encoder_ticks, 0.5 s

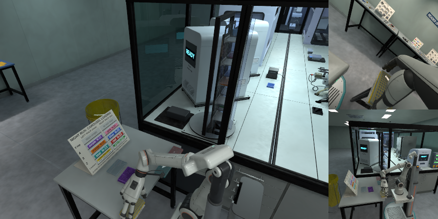R joints 2 -22 136 16 84 -133, 342 125 61, 4 2 -100, -1 100 1, 136, tips 21 -13 176, 34 144 178, 9 146 178, -14 59 88, -31 57 80. Torso joints 368. Base. Camera -116 588 1094, 43 -73 -53, -87 -50 -1
2076,1794,3597,2231,3009,531,136,21,-13,176,34,144,178,9,146,178,-14,59,88,-31,57,80,368,0,0,2048

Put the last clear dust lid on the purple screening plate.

2100,1822,3530,2198,3066,517,136,21,-14,175,34,147,177,9,147,178,-14,58,93,-31,57,83,368,0,0,2048
